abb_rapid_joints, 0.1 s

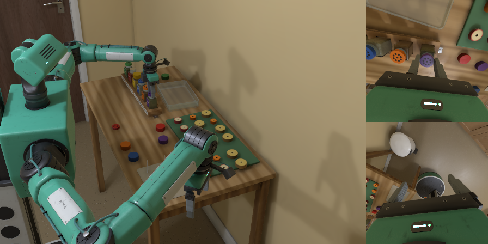R joints 115 69 -94 108 -75 105 -106, 500 -404 284, 0 1 -100, -56 -83 0, 110. L joints 70 82 -69 102 87 -91 29, 500 544 110, 1 1 -100, 19 -98 -1, 36. Torso joints 564. Base. Camera 263 -1279 1154, 18 81 -55, 98 -21 1
T_ROB_R: MoveAbsJ [115.1,69.3,-94.3,107.9,-75.2,105.3,-105.9], vmax, fine, tool0;
T_ROB_R: g_MoveTo 110.0;
T_ROB_L: MoveAbsJ [70.0,82.3,-68.9,101.5,87.2,-91.3,29.4], vmax, fine, tool0;
T_ROB_L: g_MoveTo 36.4;
Set_torso [564.5];
Set_base [0.0,0.0,0.0];

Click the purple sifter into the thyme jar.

T_ROB_R: MoveAbsJ [115.1,69.0,-94.3,107.6,-75.1,105.4,-105.9], vmax, fine, tool0;
T_ROB_L: MoveAbsJ [69.5,82.0,-69.2,101.3,87.5,-91.3,29.4], vmax, fine, tool0;
T_ROB_L: g_MoveTo 23.5;
Set_torso [563.0];
Set_base [0.0,-0.1,0.0];
